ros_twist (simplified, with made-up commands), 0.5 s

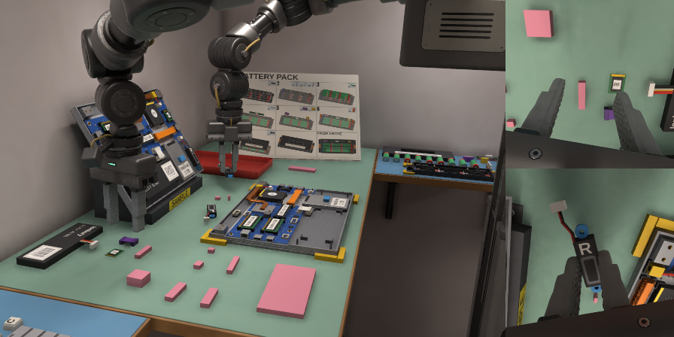R 543 -159 881, 0 -1 -100, -86 -51 0, 19. L 556 293 898, 0 0 -100, 98 -20 0, 50. Base. Camera 95 987 1222, 30 -91 -27, -95 -32 3

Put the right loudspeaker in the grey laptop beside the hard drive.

right_twist: {linear: {x: -0.173, y: -0.021, z: 0.010}, angular: {x: 0.01, y: 0.00, z: 0.69}}
right_gripper: {position: 0.009}
left_twist: {linear: {x: 0.000, y: 0.000, z: 0.000}, angular: {x: 0.00, y: 0.00, z: 0.00}}
left_gripper: {position: 0.050}
cmd_vel: {linear: {x: 0.000, y: 0.000}, angular: {z: 0.000}}
